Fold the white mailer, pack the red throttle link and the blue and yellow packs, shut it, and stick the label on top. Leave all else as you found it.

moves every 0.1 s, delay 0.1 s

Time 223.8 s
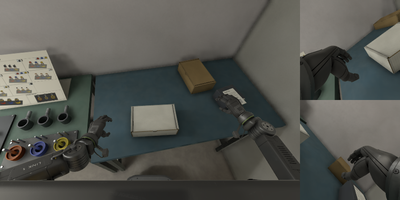C555 R592638342479570568464430561039t513513605i518565606m503565606r490566602l477567591e602601230 L452641315519591536496537407047t513491605i518430606m504431605r490430603l477429592e381584242 E500556

R548509490510520507500e460527499
R547510492510520507500e464523507
R547512494509520507500e466520517
R544515500509519507500e469518529 L500499500
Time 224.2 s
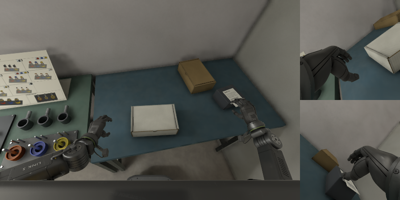C555 R610640340491560580484420558039t513513605i518565606m503565606r490566602l477567591e589611229 L452641315519591536496537407047t513491605i518430606m504431605r490430603l477429592e381584242 E500556

R539517505509518507500e474514536
R524514506506513505500e484509528
hold
R501504500
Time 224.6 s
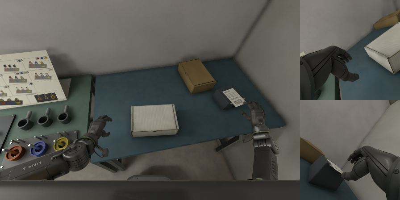C555 R625644340505550586502414550039t513513605i518565606m503565606r490566602l477567591e581615239 L452641315519591536496537407047t513491605i518430606m504431605r490430603l477429592e381584242 E500556

hold
hold
R500507513t500503500i500497500m500497500r500497500l500496500
R501514525t500505500i500494500m500494500r500495500l500494500
